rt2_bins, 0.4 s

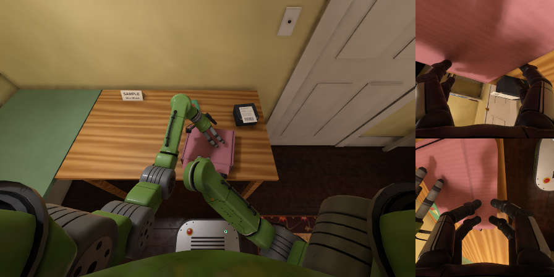R 359 23 104, 45 1 -89, -88 19 -44, 15, tips 18 -13 147, 18 18 146, -18 15 147, -18 -15 147. L 553 -40 84, -1 -58 -81, 96 23 -18, 120, tips 19 68 147, 18 -68 146, -18 -68 147, -18 68 146. Base. Head 0 57. Camera 102 0 741, 54 0 -84, 0 -100 0

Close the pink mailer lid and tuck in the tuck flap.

0 126 128 119 125 131 128 253 128 133 128 128 124 128 128 124 128 128 132 128 128 128 128 128 126 128 13 128 128 128 128 128 128 128 128 128 128 128 128 128 128 128 128 128
